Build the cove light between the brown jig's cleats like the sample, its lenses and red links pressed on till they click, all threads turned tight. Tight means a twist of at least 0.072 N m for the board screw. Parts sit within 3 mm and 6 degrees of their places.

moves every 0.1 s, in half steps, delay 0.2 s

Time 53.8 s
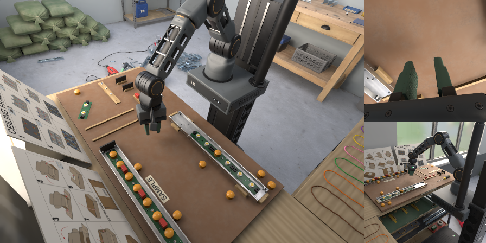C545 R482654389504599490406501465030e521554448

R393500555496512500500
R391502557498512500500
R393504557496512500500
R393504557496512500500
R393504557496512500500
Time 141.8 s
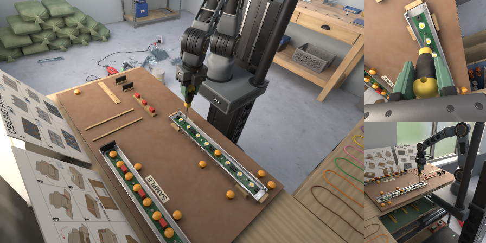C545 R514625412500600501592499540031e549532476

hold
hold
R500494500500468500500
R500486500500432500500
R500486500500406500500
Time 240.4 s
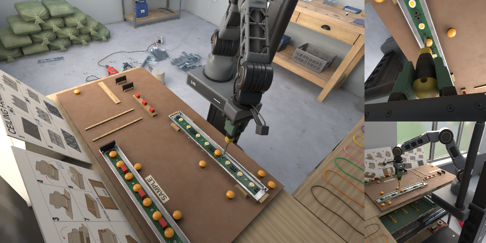C545 R549625369500600500407500464031e555544447

R498512500502618500500
R498512502500618498500
R498512502500618498500
R500512502500618500500
R500512502500610500500
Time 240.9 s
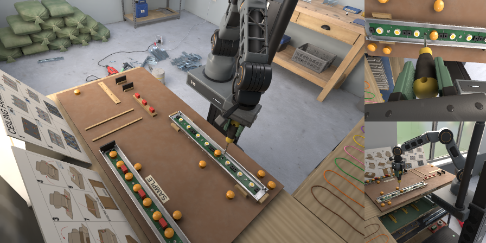C545 R549625369500600500425500566031e554544447

R500512502500570500500
hold
hold
hold
R500510500500496498500
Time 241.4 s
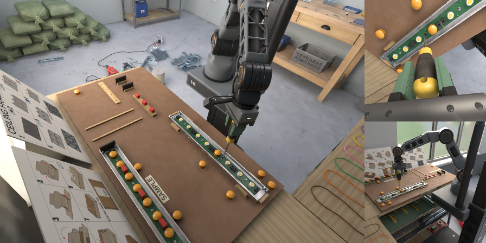C545 R549625369500600500477500597031e554544447

R500508500502490498500
R500500500502492500500
R502492498500492500500
R505484494500470500500
R511480489500442500500
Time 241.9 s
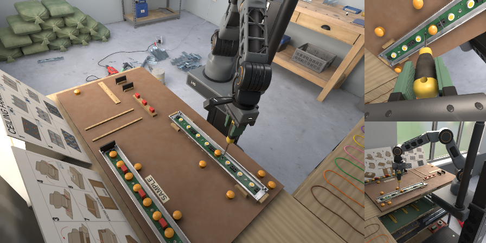C545 R549625369500600501471499596031e554544447

R516486481500416500500
R518492478500396500500
R520496478500386500500
R520496478500384500500
R520496478500384500500
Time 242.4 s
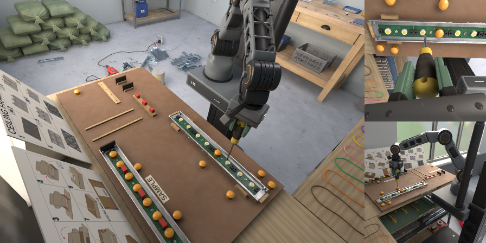C545 R552622365500600501421499562031e555545445

R520498476500384500500
R520498478500386500500
R520498478500386500500
R520500478500384500500
R520500478500384500500
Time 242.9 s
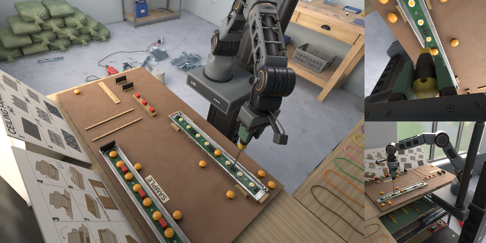C545 R558621358500600501414500449031e557549440

R520500478498384500500
R520500478498384500500
R520504478500384500500
R520504478500388500500
R518506481500404500500
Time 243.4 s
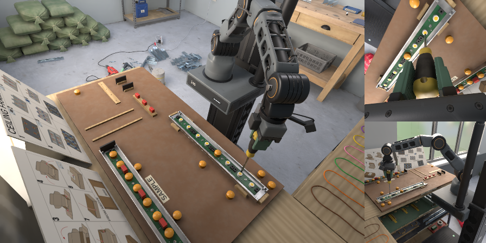C545 R563621352500600501506501400031e560553435

R513506487500426500500
R507504493498458500500
hold
hold
hold
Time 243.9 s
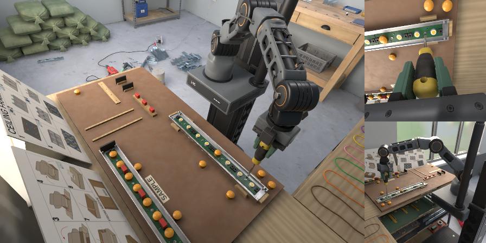C545 R567623348500600501567501426031e561558431

hold
R498502500502500500500
R498506500
R498512500
R500512500500506500500
R500508500500544500500
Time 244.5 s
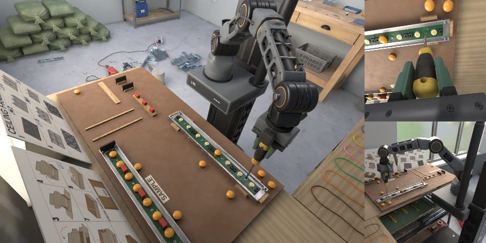C545 R567624348500600501567501426031e561558431

R500504500500586500500
R500504500500606500500
R500504498500610500500
R500504498500610500500
R500504498500610500500
